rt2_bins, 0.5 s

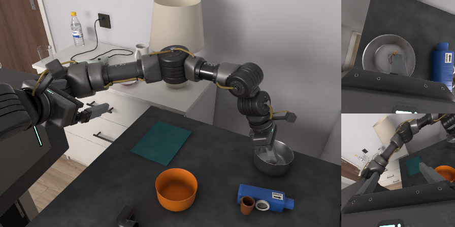R 315 85 1206, -1 92 -40, 96 -10 -25, 110. L 764 382 899, 46 -3 -89, -6 -100 0, 0. Base. Camera 702 -336 1551, -30 75 -59, 93 38 0

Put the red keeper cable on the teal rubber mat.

0 128 128 128 128 128 128 0 123 134 206 128 128 128 254 128 128 128
